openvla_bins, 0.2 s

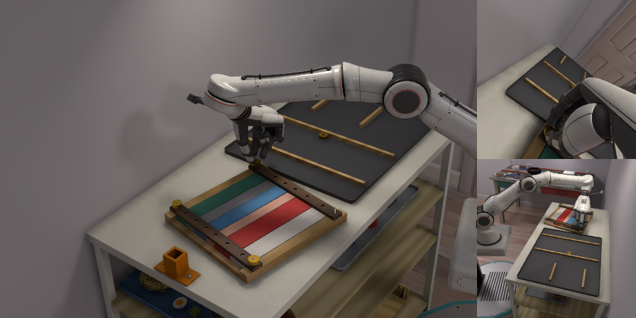R 43 -14 1924, 6 82 58, 60 -49 64, 12, tips 22 52 176, 34 81 178, 9 88 182, -14 57 94, -30 56 85. Base. Camera 1132, -4 -83 -55

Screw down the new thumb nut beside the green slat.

129 127 128 127 95 107 17 128 128 128 128 128 128 128 126 127 128 128 128 128 128 128 128 128 128
